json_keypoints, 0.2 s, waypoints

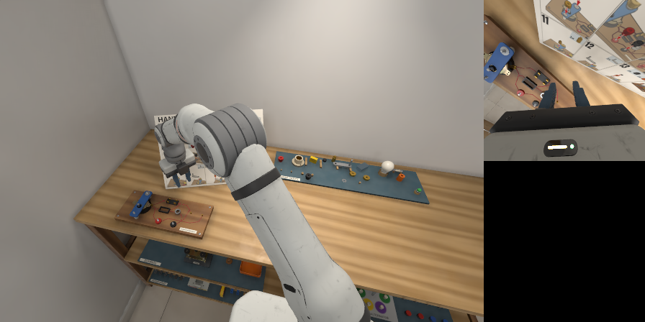R 465 504 100, 0 0 -100, 78 -62 0, 33. Base. Camera 3 168 730, 69 16 -71, 23 -97 0
{"arm": {"points": [465.1, 503.0, 219.8, 444.5, 519.9, 99.9, 485.7, 487.2, 99.7]}, "base": [0.0, 0.0, 0.000]}

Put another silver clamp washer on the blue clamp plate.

{"arm": {"points": [485.3, 448.2, 219.5, 465.6, 466.2, 99.6, 505.0, 431.4, 99.5]}}
